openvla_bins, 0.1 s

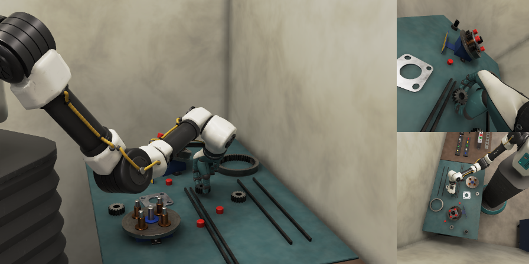R 13 154 1426, 1 94 34, -27 -33 90, 35, tips 15 22 124, 24 73 125, 6 72 125, -10 40 62, -21 39 56. Base. Camera 1491, -1 -94 -33

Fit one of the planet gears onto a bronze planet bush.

123 121 119 128 124 127 54 128 128 128 128 128 128 128 128 128 128 128 127 128 128 128 128 128 128
